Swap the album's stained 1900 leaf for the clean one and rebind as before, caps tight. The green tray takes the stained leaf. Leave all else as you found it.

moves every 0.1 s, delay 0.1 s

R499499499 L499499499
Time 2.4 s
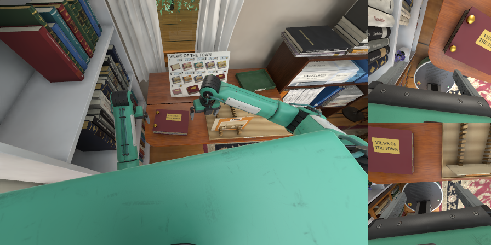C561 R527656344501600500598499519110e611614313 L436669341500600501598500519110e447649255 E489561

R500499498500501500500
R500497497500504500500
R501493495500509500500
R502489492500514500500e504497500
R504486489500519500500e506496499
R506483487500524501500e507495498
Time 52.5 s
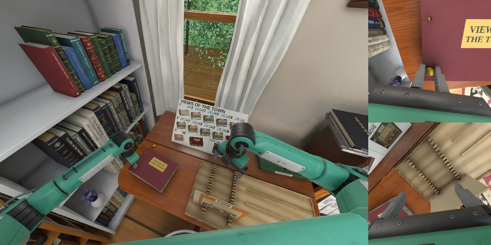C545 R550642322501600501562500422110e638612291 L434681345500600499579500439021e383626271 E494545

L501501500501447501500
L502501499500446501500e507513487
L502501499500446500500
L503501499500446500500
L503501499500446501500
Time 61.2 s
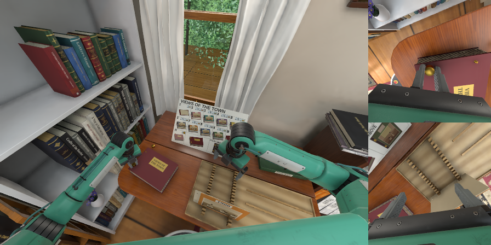C545 R550642322501600501562500422110e638612291 L434681345500600500572500569021e397640264 E494545

L503501499500445501500
L503501499500446501500e523514489
L504501499500446500500
L504501499500445500500
L504501499500446500500
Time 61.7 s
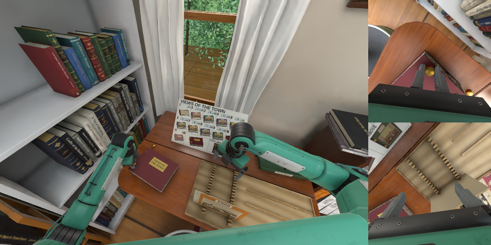C545 R550642322501600501562500422110e638612291 L434681346500600500481500598021e412649260 E494545

L504501499500445500500e530510493
L504501498500446500500e530508495
L504501498500452500510e534507497
L503501498500489500500e511503498
L503501499500529500500
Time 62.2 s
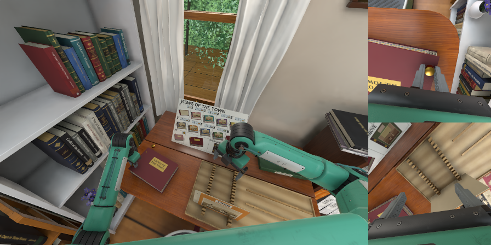C545 R550642322501600500562500422110e638612291 L434681346500600500409500542022e432654257 E494545

L500501499500549500500
L499501499500553499500e453489501
L500500499500553499500
L501499500500553499500
L502500500500553499500e457483503
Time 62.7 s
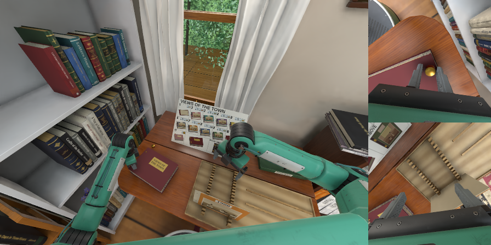C545 R549642322501600501562500422110e638613291 L434681345500600500464500593031e417651258 E494545

L501500499500553499500
L500500499500554499500
L501500500500553499500
L501501500500553500500
L501500500500554500500
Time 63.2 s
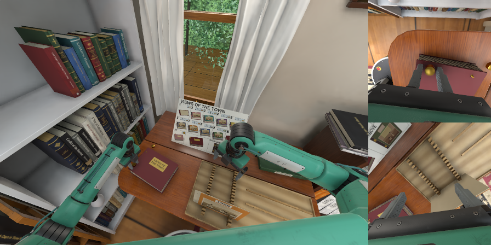C545 R549642322501600501562500422110e638613291 L434681345500600500550500586031e400643262 E494545

L501500499500553500500
L501500499499553499500
L501500499499553499500
L501500500500554499500
L501500499500554500500
